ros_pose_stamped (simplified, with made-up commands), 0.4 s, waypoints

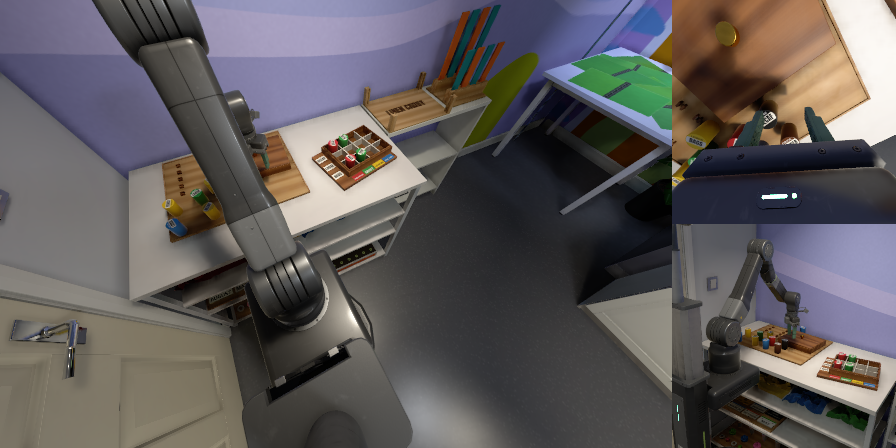R 579 -45 114, 2 -1 -100, -55 -84 0, 58. Base. Camera -107 -30 720, 46 -23 -86, -44 -90 0
pose: {position: {x: 0.5790, y: -0.0445, z: 0.1136}, orientation: {x: 0.958, y: -0.287, z: 0.010, w: 0.004}}
gripper: {position: 0.0581}
base: {forward: 0.0000, left: 0.0000, turn_left: 0.000}

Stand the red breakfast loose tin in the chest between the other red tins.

pose: {position: {x: 0.5689, y: 0.0899, z: 0.0981}, orientation: {x: 0.958, y: -0.287, z: 0.003, w: 0.001}}
